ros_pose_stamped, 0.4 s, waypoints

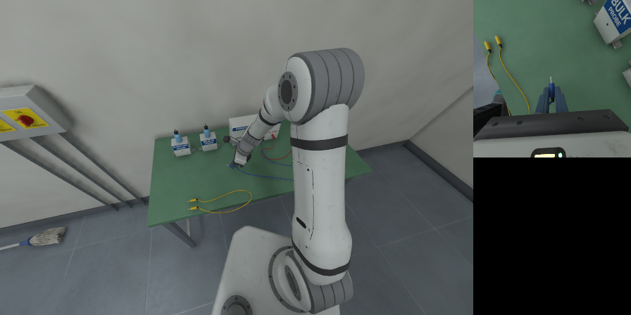R 429 313 101, -7 37 -93, 99 15 -1, 11. Base. Head 16 52. Camera -4 171 735, 60 17 -78, 28 -96 0
pose: {position: {x: 0.4288, y: 0.3130, z: 0.1006}, orientation: {x: -0.642, y: -0.743, z: -0.119, w: 0.148}}
gripper: {position: 0.0105}
base: {forward: 0.0000, left: 0.0000, turn_left: 0.000}
head: {pan: 0.280, tilt: 0.902}

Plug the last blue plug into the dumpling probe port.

pose: {position: {x: 0.4202, y: 0.4462, z: 0.1081}, orientation: {x: -0.809, y: -0.553, z: -0.143, w: 0.141}}
gripper: {position: 0.0002}
head: {pan: 0.277, tilt: 0.902}
